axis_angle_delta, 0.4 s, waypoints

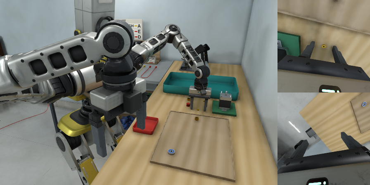R 462 -257 1099, 0 0 -100, 0 100 0, 110. L 325 446 814, 0 0 -100, -93 -36 0, 60. Base. Camera 732 -503 1369, -60 68 -42, 75 66 -3

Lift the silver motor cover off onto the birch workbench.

right position: 0.0 0.0 0.0
left position: 0.0 0.0 0.7; gripper: 7.1
base: 0.0 0.0 0.0
